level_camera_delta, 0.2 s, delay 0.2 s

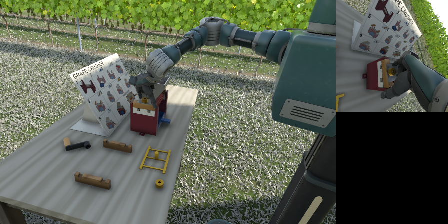R -57 370 760, 18 97 19, -67 -2 75, 61, tips 15 -6 124, 15 97 126, 6 43 74, -10 40 66, -22 39 59. Base. Camera 1325, 4 48 88, 100 -8 0

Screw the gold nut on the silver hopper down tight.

R496499507507471494501t500500500i500502500m500500500r500500500l500500499
